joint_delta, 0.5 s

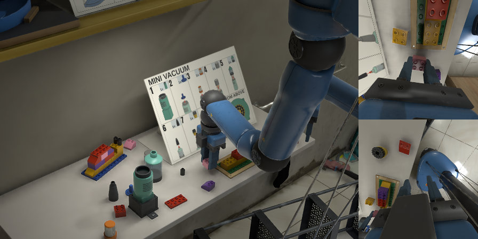R joints 8 -28 127 0 -99 65, 262 -240 91, 0 0 -100, -95 -30 0, 44. L joints -29 10 82 0 -92 98, 448 11 41, 0 0 -100, -94 35 0, 30. Torso joints 717. Base. Camera -319 1255 1132, 49 -68 -54, -80 -60 3

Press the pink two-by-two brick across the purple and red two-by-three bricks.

L389532552502415664488 B500500500
